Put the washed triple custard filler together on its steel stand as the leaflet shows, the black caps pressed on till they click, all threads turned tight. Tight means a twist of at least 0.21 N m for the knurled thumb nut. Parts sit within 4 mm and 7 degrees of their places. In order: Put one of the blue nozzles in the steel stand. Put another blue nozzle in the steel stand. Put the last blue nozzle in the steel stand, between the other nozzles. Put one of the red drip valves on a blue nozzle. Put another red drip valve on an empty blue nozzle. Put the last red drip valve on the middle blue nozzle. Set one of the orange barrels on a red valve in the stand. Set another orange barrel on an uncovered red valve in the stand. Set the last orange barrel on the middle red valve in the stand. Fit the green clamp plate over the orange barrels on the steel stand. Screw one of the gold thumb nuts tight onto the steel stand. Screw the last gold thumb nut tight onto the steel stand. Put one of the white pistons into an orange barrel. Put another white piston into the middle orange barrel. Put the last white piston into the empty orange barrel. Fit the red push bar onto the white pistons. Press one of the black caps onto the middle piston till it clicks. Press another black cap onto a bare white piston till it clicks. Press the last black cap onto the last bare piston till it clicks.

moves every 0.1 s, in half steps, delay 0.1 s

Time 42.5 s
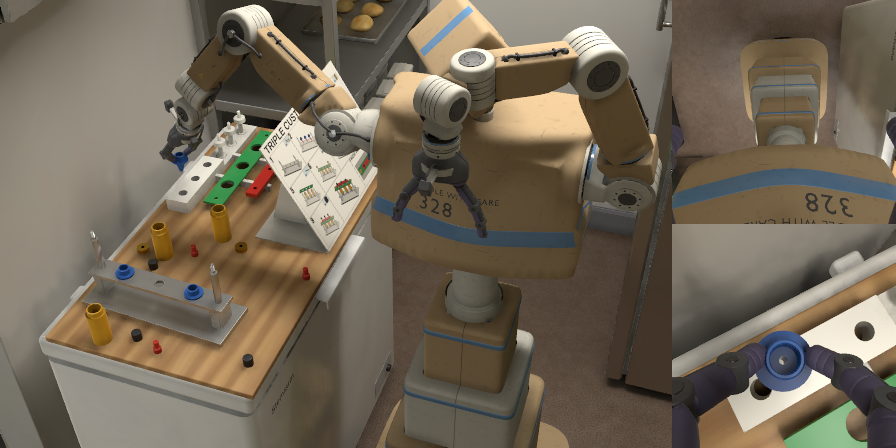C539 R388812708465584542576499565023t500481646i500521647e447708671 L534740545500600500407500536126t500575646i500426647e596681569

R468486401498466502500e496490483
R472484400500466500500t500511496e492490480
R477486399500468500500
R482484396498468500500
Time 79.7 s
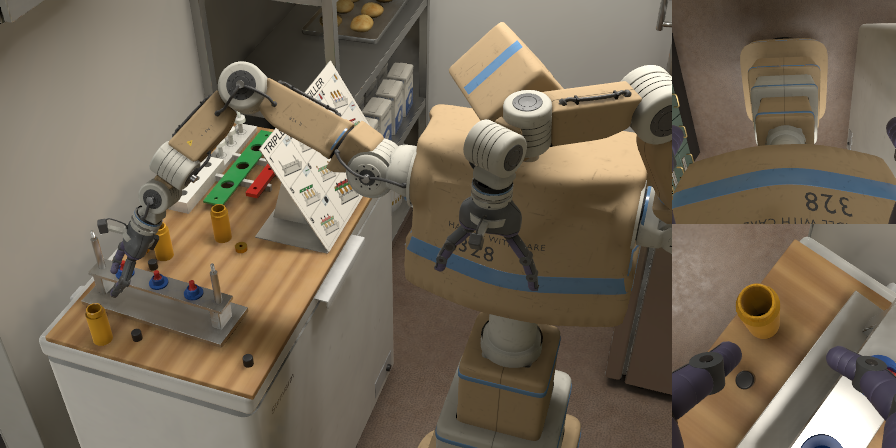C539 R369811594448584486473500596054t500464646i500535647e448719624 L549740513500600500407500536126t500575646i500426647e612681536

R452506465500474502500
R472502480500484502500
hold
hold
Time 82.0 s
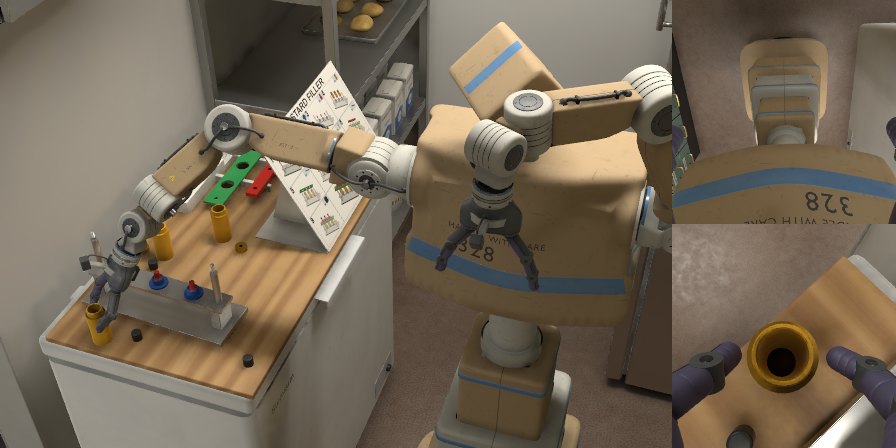C539 R361827589449584479461500592054t500464646i500535647e441736621 L549740513500600500407500536126t500575646i500426647e612681536

hold
Rt500505500i500495500
hold
Rt500505500i500495500
Rt500506500i500494500
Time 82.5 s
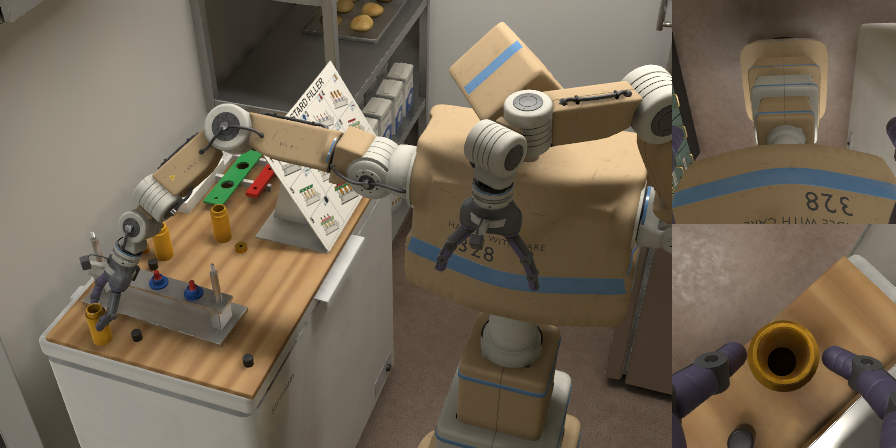C539 R361827589449584479461500592046t500469646i500531647e441736620 L549740513500600500407500536126t500575646i500426647e612681536

Rt500506500i500494500
Rt500506500i500494500
Rt500501499i500498499
Rt500506498i500491497
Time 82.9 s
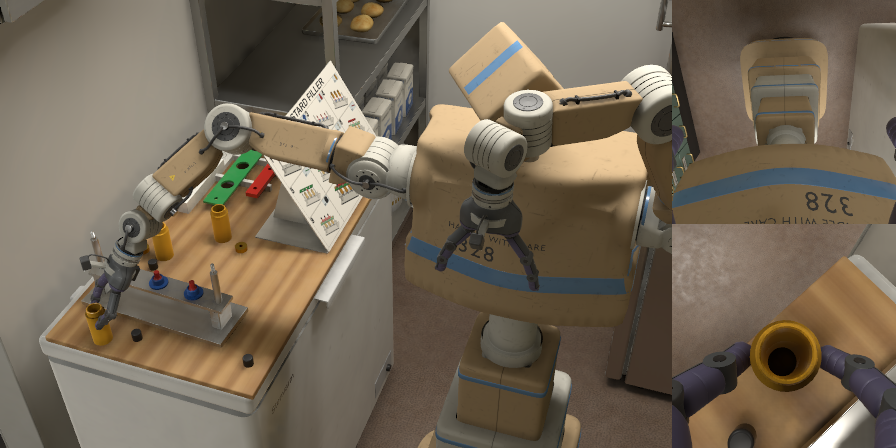C539 R361827589449584479461500592039t500473647i500528647e441736620 L549740513500600500407500536126t500575646i500426647e612681536

Rt500511497i500484495
Rt500515495i500479493
Rt500514496
hold
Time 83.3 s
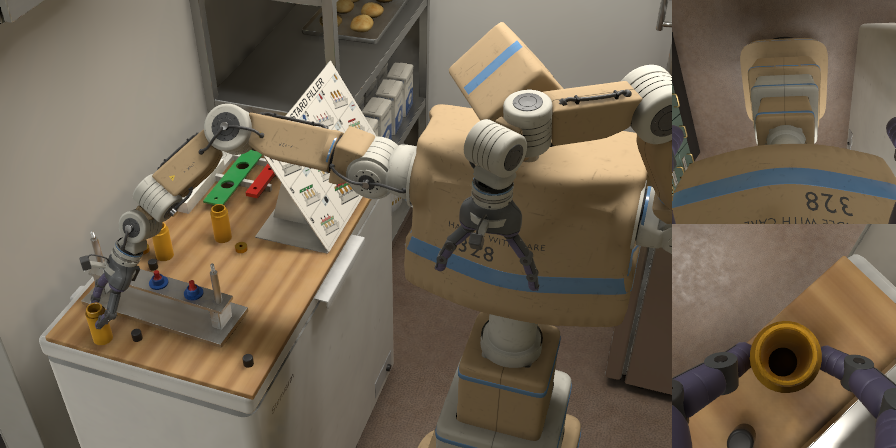C539 R361827589449584479461500592036t500475646i500527646e441736620 L549740513500600500407500536126t500575646i500426647e612681536

hold
R503476503
R505454505
R515430516500506500500
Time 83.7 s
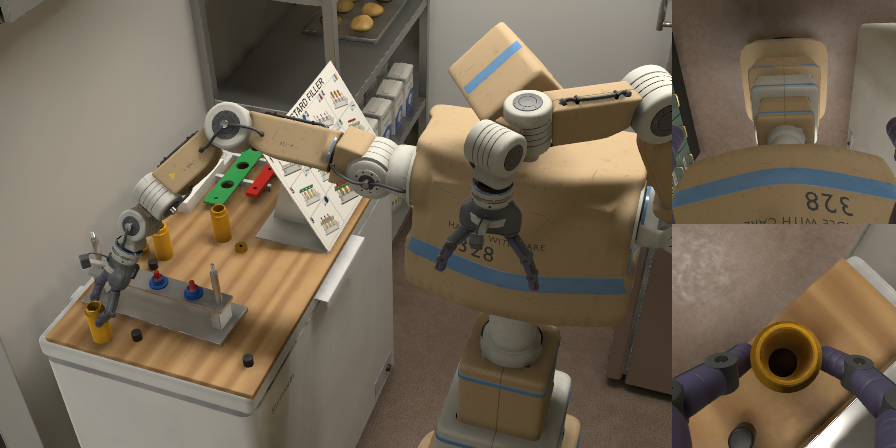C539 R361823589449584479461500592036t500475646i500527646e442733621 L549740513500600500407500536126t500575646i500426647e612681536

R526418530500516500500
R540422550500526500500
R554432565500534500500
R562442573500538500500
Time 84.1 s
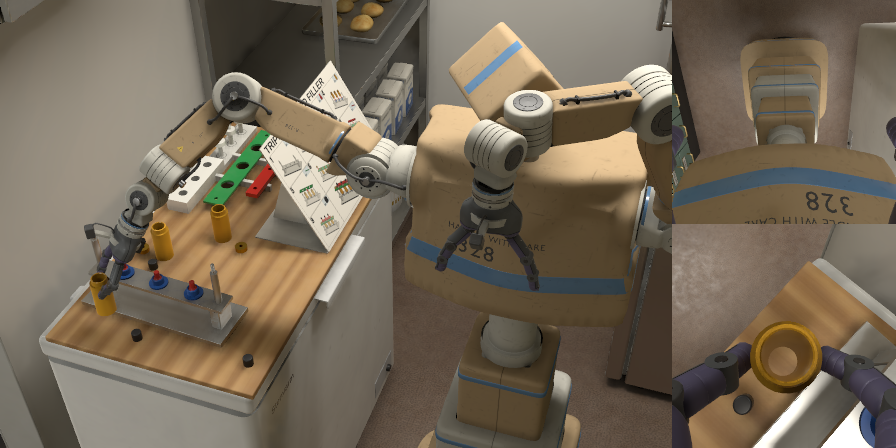C539 R368809598446583487477500597036t500475646i500527646e449717625 L549740513500600500407500536126t500575646i500426647e612681536

R566444574500538500500e549442531
R567448570498536498500e549448527
R566452565498534498500e547452518
R553462550500528498500e539464510
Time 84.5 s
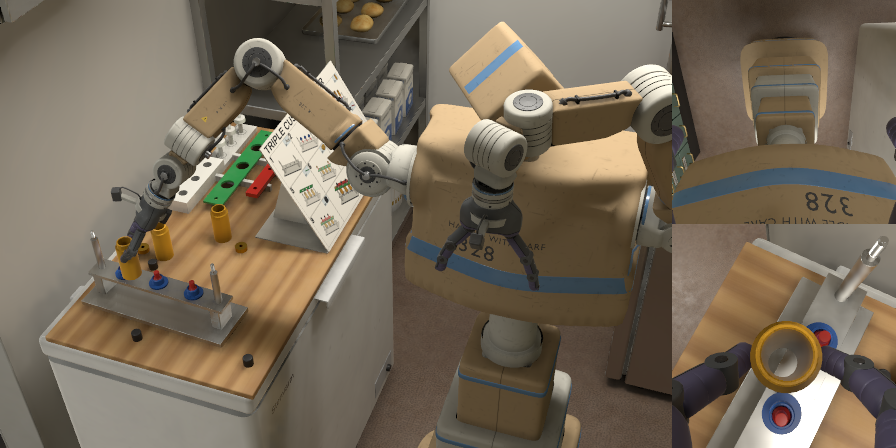C539 R381798613445583501503501600036t500475646i500527646e460704631 L549740513500600500407500536126t500575646i500426647e612681536

R538472535502520498500
R521484519
R509492508500504500500
hold
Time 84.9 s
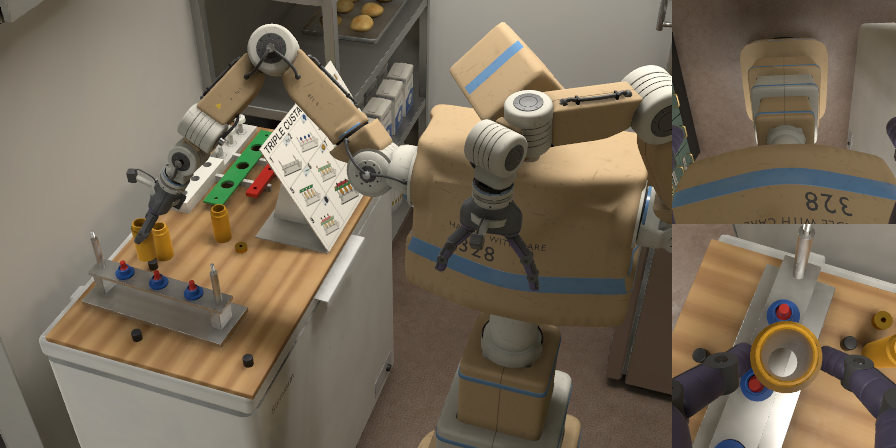C539 R386795618445583506512500599036t500475646i500527646e465701631 L549740513500600500407500536126t500575646i500426647e612681536

hold
R487498503
R469500503502500498500
R452504504
